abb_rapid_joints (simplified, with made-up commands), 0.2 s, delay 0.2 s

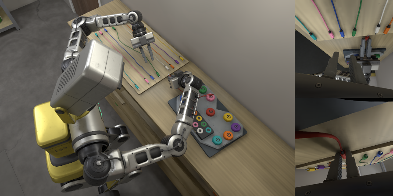R joints 73 2 -68 60 101 -67 129, 503 150 18, -12 73 -67, -99 -15 1, 10. L joints 75 75 -60 107 -55 78 -65, 408 235 113, 8 -69 -71, 98 -6 17, 24. Torso joints 243. Base. Camera 157 -435 928, 17 48 -86, 94 -35 -1
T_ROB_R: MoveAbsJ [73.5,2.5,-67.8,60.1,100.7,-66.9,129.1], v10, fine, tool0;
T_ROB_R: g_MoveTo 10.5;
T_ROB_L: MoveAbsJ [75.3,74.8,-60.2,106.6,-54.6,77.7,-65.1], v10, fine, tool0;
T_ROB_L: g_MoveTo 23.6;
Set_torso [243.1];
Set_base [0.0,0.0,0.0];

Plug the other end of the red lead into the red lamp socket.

T_ROB_R: MoveAbsJ [73.6,5.6,-68.7,62.0,102.7,-66.9,128.1], v100, fine, tool0;
T_ROB_R: g_MoveTo 0.0;
T_ROB_L: MoveAbsJ [75.2,74.9,-60.3,106.7,-54.6,77.6,-65.1], v10, fine, tool0;
Set_torso [243.9];
